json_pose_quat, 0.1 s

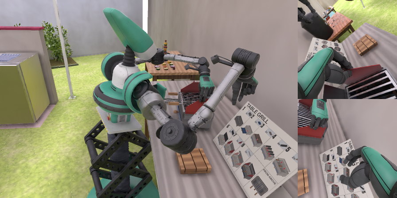R 345 -458 366, 1 0 -100, 91 42 0, 32, tips 15 23 124, 24 71 126, 6 71 125, -10 41 66, -21 40 60. L 422 -188 223, -9 -11 -99, 43 89 -14, 0, tips 14 -41 123, 23 -50 125, 7 -52 124, -10 -43 56, -22 -42 51. Base. Camera -282 -909 709, 40 79 -45, 90 -44 2
{"right": {"position": [0.345, -0.458, 0.366], "rotation": [0.002, 0.537, 0.844, 0.001], "gripper": 0.032, "thumb": [0.015, 0.023, 0.124], "index": [0.024, 0.071, 0.126], "middle": [0.006, 0.071, 0.125], "ring": [-0.010, 0.041, 0.066], "little": [-0.021, 0.040, 0.060]}, "left": {"position": [0.422, -0.188, 0.223], "rotation": [0.029, -0.223, -0.972, 0.065], "gripper": 0.000, "thumb": [0.014, -0.041, 0.123], "index": [0.023, -0.050, 0.125], "middle": [0.007, -0.052, 0.124], "ring": [-0.010, -0.043, 0.056], "little": [-0.022, -0.042, 0.051]}, "base": [0.000, 0.000, 0.000]}

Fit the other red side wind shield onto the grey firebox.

{"right": {"position": [0.345, -0.457, 0.365], "middle": [0.006, 0.070, 0.125], "ring": [-0.010, 0.041, 0.065]}, "left": {"position": [0.421, -0.189, 0.218], "thumb": [0.018, -0.074, 0.105], "index": [0.018, -0.030, 0.115], "middle": [0.005, -0.039, 0.117], "ring": [-0.011, -0.043, 0.056], "little": [-0.021, -0.042, 0.051]}}
